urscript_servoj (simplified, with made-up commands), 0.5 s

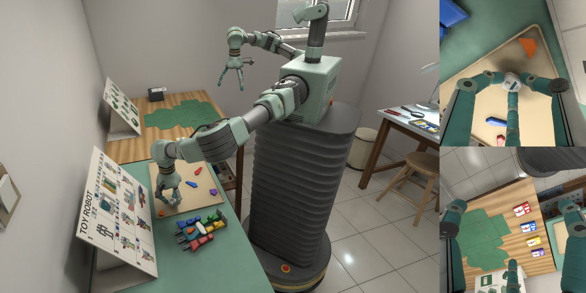R joints 102 29 -82 108 -119 124 128, 441 -101 310, 0 0 -100, 0 100 0, 142, tips 0 -82 147, 71 41 147, -71 41 147. L joints 76 86 -104 99 -116 74 44, 340 551 33, 0 0 -100, 63 77 0, 28, tips 0 21 146, 20 -12 146, -19 -11 146. Torso joints 395. Base. Camera -230 1049 748, 47 -70 -54, -83 -55 -1
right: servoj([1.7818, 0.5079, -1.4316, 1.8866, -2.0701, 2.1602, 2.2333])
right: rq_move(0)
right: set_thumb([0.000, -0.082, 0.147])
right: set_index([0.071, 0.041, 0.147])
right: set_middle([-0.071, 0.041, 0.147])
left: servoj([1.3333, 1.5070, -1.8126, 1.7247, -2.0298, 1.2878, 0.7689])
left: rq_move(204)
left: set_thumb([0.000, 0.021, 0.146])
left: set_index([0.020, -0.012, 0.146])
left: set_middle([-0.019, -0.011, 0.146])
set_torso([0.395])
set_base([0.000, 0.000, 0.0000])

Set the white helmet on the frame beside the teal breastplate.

left: servoj([1.3617, 1.5376, -1.7891, 1.7482, -2.0419, 1.3543, 0.6660])
left: rq_move(231)
left: set_thumb([0.000, 0.017, 0.144])
left: set_index([0.015, -0.009, 0.144])
left: set_middle([-0.014, -0.008, 0.144])
set_base([0.000, 0.000, -0.0003])
